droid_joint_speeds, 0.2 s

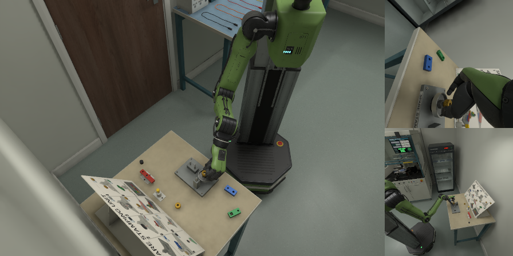R joints 15 17 103 -73 -25, 572 -325 65, 16 -53 -83, 96 28 0, 19, tips 12 21 125, 15 67 126, 6 43 74, -10 40 66. Torso joints 742. Camera 1114 -318 1075, -61 -7 -79, -9 100 -2

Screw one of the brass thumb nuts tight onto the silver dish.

[-0.19, 0.21, 0.20, -0.10, 0.31, 0.88, 0.014, 0.008, -0.001, 0.000, 0.000, 0.000, 0.000, 0.000, 0.000, 0.000, 0.000, 0.000, 0.000]
